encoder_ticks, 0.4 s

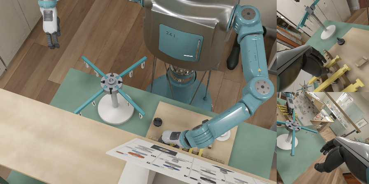R joints 150 85 -108 105 102 -85 3, 426 -420 333, 0 0 -100, 94 34 0, 44, tips 15 17 124, 22 76 125, 4 76 125. L joints 86 29 -79 65 108 -68 -60, 583 123 89, 5 1 -100, -3 100 0, 19, tips 15 -30 125, 21 -64 125, 4 -64 126. Torso joints 298. Base. Camera 1098 232 1400, -46 -21 -86, -38 92 -2
3754,3011,821,3243,3213,1086,2083,44,15,17,124,22,76,125,4,76,125,3028,2378,1151,2785,3279,1277,1364,19,15,-30,125,21,-64,125,4,-64,126,298,0,0,2048

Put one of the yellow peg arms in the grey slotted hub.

3754,3011,821,3243,3213,1086,2083,44,15,17,124,22,75,125,4,76,125,3009,2380,1154,2786,3274,1294,1350,19,15,-29,124,21,-64,125,4,-64,126,298,0,0,2048
